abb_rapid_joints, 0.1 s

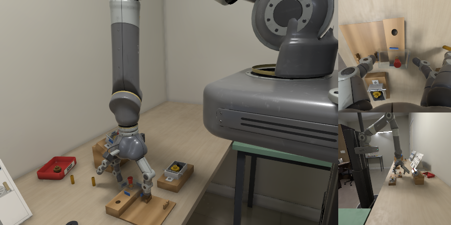R joints -2 56 2 120 -30 4 31, 474 30 60, 2 0 -100, 100 -1 2, 100, tips 0 -63 176, 30 124 157, 0 60 178, -30 125 157. Torso joints 934. Base. Camera -21 499 512, 55 -77 -31, -82 -57 -3
MoveAbsJ [-2.0,55.6,2.1,120.3,-29.7,3.8,31.5], vmax, fine, tool0;
g_MoveTo 99.6;
Set_thumb [0.0,-62.6,175.8];
Set_index [30.3,124.5,157.0];
Set_middle [0.0,60.3,177.8];
Set_ring [-30.3,124.7,156.9];
Set_torso [933.7];
Set_base [0.0,0.0,0.0];

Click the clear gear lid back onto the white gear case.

MoveAbsJ [-2.3,55.9,1.8,120.3,-29.5,3.2,31.7], vmax, fine, tool0;
g_MoveTo 100.1;
Set_thumb [0.0,-63.0,175.8];
Set_index [30.3,124.4,157.1];
Set_middle [0.0,60.6,177.8];
Set_ring [-30.3,124.1,157.3];
